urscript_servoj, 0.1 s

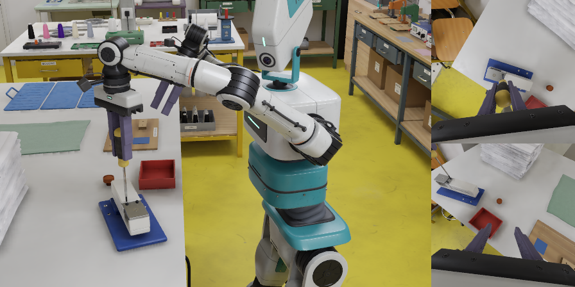R joints 106 64 -58 132 -80 99 53, 389 -216 201, 52 16 -84, 29 -96 0, 66. L joints 130 14 -121 50 -48 101 63, 549 162 227, 1 0 -100, 54 -84 1, 29. Torso joints 397. Base. Camera 646 1449 791, -23 -89 -39, -97 26 -1
servoj([1.8453, 1.1164, -1.0192, 2.3019, -1.3964, 1.7264, 0.9314]) # right
rq_move(124) # right
servoj([2.2755, 0.2365, -2.1053, 0.8768, -0.8458, 1.7706, 1.1018]) # left
rq_move(198) # left
set_torso([0.397])
set_base([0.000, 0.000, 0.0000])

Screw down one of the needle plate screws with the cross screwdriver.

servoj([1.8451, 1.1177, -1.0187, 2.3028, -1.3959, 1.7260, 0.9312]) # right
servoj([2.3015, 0.2264, -2.1663, 0.8860, -0.7966, 1.7498, 1.5838]) # left
rq_move(235) # left
set_base([0.000, 0.000, 0.0005])
